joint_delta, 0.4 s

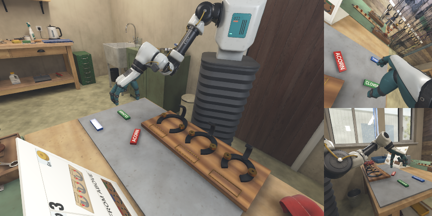R joints 13 27 100 -1 -89 42, 467 -454 127, -6 -6 -100, 72 -70 0, 86, tips 15 -4 124, 23 95 126, 6 98 125, -10 40 66, -21 39 60. Torso joints 442. Base. Camera 1031 -159 447, -85 -20 -50, -25 97 5

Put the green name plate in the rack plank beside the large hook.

R336665516693704543462t500522500i501482500m500481500r500500500l500500499 B500500500
